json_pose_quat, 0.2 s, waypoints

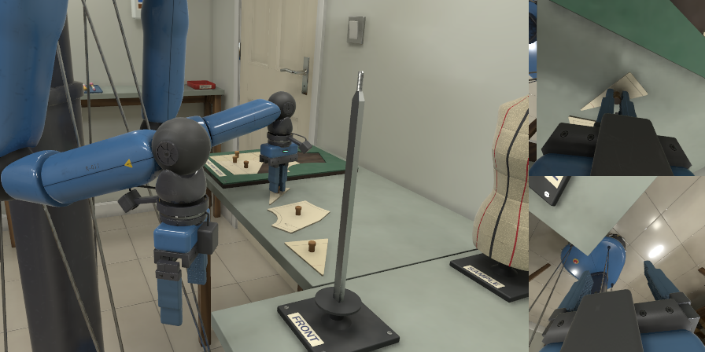R 260 -240 73, 0 0 -100, 0 -100 0, 94. L 294 384 22, 0 0 -100, 67 74 -1, 14. Base. Camera 470 -786 456, -17 93 -32, 98 19 3
{"right": {"position": [0.260, -0.240, 0.073], "rotation": [0.000, 1.000, 0.000, 0.000], "gripper": 0.094}, "left": {"position": [0.294, 0.384, 0.022], "rotation": [0.001, -0.357, -0.934, 0.003], "gripper": 0.014}, "base": [0.000, 0.000, 0.000]}

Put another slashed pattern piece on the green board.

{"left": {"position": [0.293, 0.385, 0.032], "rotation": [0.001, -0.369, -0.929, 0.003], "gripper": 0.000}}
